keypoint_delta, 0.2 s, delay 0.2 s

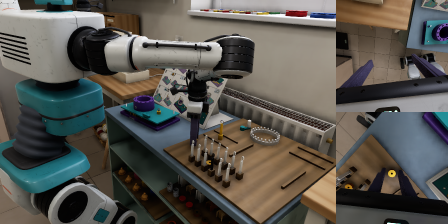R 108 492 840, 0 100 0, 24 0 97, 42. L -388 229 1255, 0 100 0, 79 0 -61, 128. Base. Camera 1236, 1 41 91, 100 -1 0

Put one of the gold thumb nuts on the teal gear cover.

R500500500508499532492499468 L500500500 B500500500
